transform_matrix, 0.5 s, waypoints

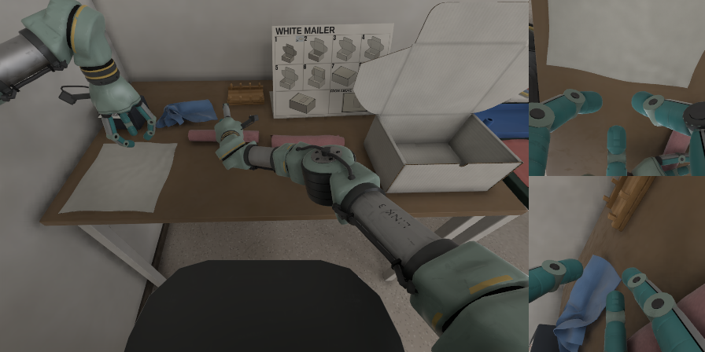R 763 132 45, 94 21 -26, -27 -1 -96, 32, tips 0 -41 145, 13 7 155, -15 7 155. L 547 320 159, 0 0 -100, 76 65 1, 31, tips 0 24 146, 20 -12 147, -20 -12 147. Base. Head 0 50. Camera 102 2 538, 64 0 -77, 0 -100 0
right matrix: 0.207 -0.265 0.942 0.763 -0.977 -0.009 0.212 0.132 -0.048 -0.964 -0.261 0.045; gripper: 0.032; thumb: 0.000 -0.041 0.145; index: 0.013 0.007 0.155; middle: -0.015 0.007 0.155
left matrix: -0.645 0.764 0.003 0.547 0.764 0.645 0.004 0.320 0.001 0.005 -1.000 0.159; gripper: 0.031; thumb: 0.000 0.024 0.146; index: 0.020 -0.012 0.147; middle: -0.020 -0.012 0.147
base: 0.000 0.000 0.000
head: 0.001 0.873

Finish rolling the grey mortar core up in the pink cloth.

right matrix: 0.207 -0.261 0.943 0.782 -0.977 0.000 0.214 0.134 -0.056 -0.965 -0.255 0.039; gripper: 0.035; index: 0.012 0.012 0.155; middle: -0.016 0.009 0.155
left matrix: -0.645 0.764 0.003 0.548 0.764 0.645 0.005 0.320 0.002 0.005 -1.000 0.159; thumb: 0.000 0.023 0.146
